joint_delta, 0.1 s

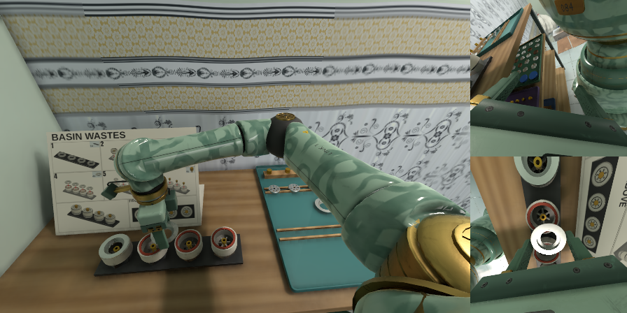R joints 100 33 -92 101 121 -106 40, 506 -136 94, 0 -1 -100, 87 -48 0, 65. L joints 6 20 -21 118 -137 112 -156, 272 37 -19, -35 -82 -45, -53 57 -63, 110. Torso joints 250. Base. Head -43 33. Camera 170 -61 504, 61 -57 -54, -68 -73 0

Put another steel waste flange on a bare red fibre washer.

R489449502450485510491494 B500500500
